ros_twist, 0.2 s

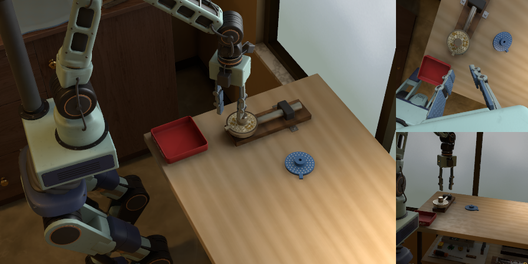R 430 -113 979, 0 0 -100, 72 -69 0, 46. Camera -55 -1313 2273, 21 65 -73, 94 -34 -4

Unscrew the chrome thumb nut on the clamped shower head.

twist: {linear: {x: 0.176, y: 0.121, z: -0.037}, angular: {x: -0.02, y: -0.01, z: -1.98}}
gripper: {position: 0.046}
